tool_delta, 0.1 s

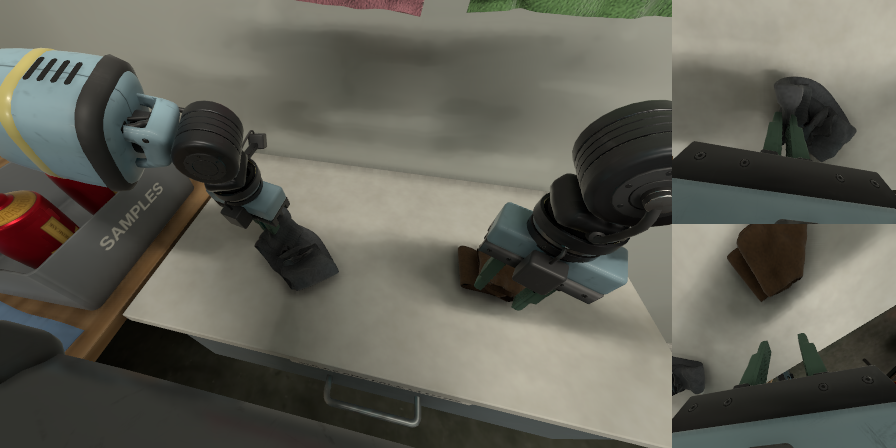R 226 324 154, 0 100 0, 80 0 -60, 39. L -125 369 306, 10 97 21, 91 -1 -42, 7. Base. Head 12 50. Camera 1219, 0 77 64, 100 0 0

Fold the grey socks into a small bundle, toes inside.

R500500500 L497514491508505511497 B500500500 E501500
